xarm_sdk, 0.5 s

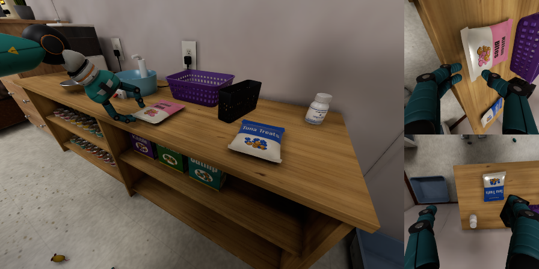R 529 -48 331, 0 0 -100, 0 100 0, 126, tips 0 -75 146, 12 74 147, -12 74 147. L 453 466 58, 56 -14 -81, 79 -21 58, 36, tips 0 27 146, 12 -26 147, -12 -26 147. Camera 168 45 276, 71 42 -56, 51 -86 0
right.set_servo_cartesian([528.8, -48.0, 331.3, 180.0, 0.1, 180.0])
right.set_gripper_position(850)
right.move_thumb(0.0, -74.9, 145.6)
right.move_index(11.5, 73.6, 146.7)
right.move_middle(-11.5, 73.6, 146.7)
left.set_servo_cartesian([453.1, 465.7, 57.5, 144.6, -0.4, 75.7])
left.set_gripper_position(240)
left.move_thumb(0.0, 27.1, 145.7)
left.move_index(11.5, -25.6, 146.8)
left.move_middle(-11.5, -25.6, 146.8)

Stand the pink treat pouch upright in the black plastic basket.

right.set_servo_cartesian([528.9, -47.9, 331.1, 180.0, 0.1, 180.0])
left.set_servo_cartesian([482.9, 472.1, 25.4, 143.9, -0.3, 76.7])
left.set_gripper_position(241)
left.move_thumb(0.0, 27.2, 146.0)
left.move_index(11.5, -26.0, 147.0)
left.move_middle(-11.5, -26.0, 147.0)
